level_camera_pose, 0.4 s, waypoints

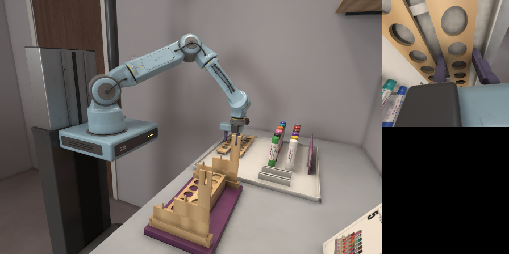R 224 364 1002, 1 100 0, -89 0 46, 43. Base. Camera 382, 1 28 96, 100 -4 0
R556591501501600500411500546043 B500500500

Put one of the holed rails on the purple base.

R556586500501600500411500546034
